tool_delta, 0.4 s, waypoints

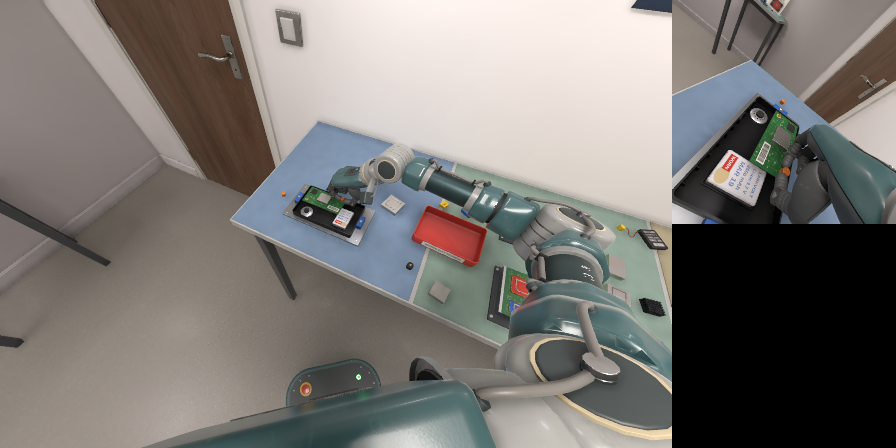R 16 561 452, -7 100 4, -88 -8 46, 2, tips 19 34 106, 19 56 108, 6 45 63, -10 42 57, -22 42 51. Base. Head -11 57. Camera 586, 0 84 55, 100 0 0

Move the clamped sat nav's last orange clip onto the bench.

R499501499500500500505t499496500i500504500m500499500r501500500l501499501 B500500500
